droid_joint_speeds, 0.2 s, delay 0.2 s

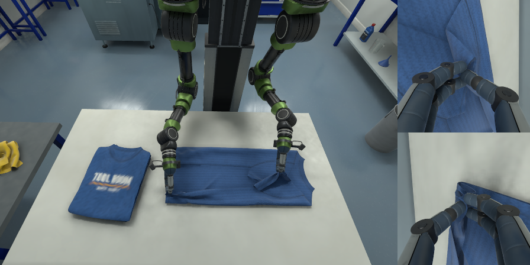R joints 11 -13 114 47 -29 123, 565 -260 847, 65 0 -76, -73 -26 -63, 0, tips 0 -5 146, 12 9 147, -12 9 147. L joints 11 -30 130 49 -32 118, 464 235 877, 65 0 -76, 72 -34 61, 0, tips 0 4 144, 12 -5 147, -12 -1 146. Torso joints 581. Base. Camera 844 -125 1677, -58 -2 -81, -3 100 0

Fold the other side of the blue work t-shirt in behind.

[0.02, -0.03, 0.03, -0.06, -0.06, 0.08, 1.00, 0.000, 0.000, 0.000, 0.000, 0.000, 0.000, 0.000, 0.000, 0.000, -0.01, -0.01, 0.00, -0.08, -0.03, 0.05, 1.00, 0.000, 0.000, 0.000, 0.000, 0.000, 0.000, 0.000, 0.000, 0.000, 0.000, 0.000, 0.000, 0.00]
